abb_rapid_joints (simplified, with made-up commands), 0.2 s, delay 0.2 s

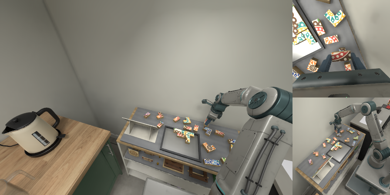R joints 27 40 19 92 -12 45 -72, 623 -123 930, 10 5 -99, 92 -39 7, 58. Torso joints 532. Base. Camera 6 174 1555, 75 22 -62, 28 -96 0
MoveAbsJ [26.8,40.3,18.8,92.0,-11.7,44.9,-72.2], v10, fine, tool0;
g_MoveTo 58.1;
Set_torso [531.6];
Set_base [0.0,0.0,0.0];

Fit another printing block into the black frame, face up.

MoveAbsJ [25.0,39.2,29.6,98.2,-21.0,51.9,-99.9], v300, fine, tool0;
g_MoveTo 48.1;
Set_base [0.1,0.0,0.0];
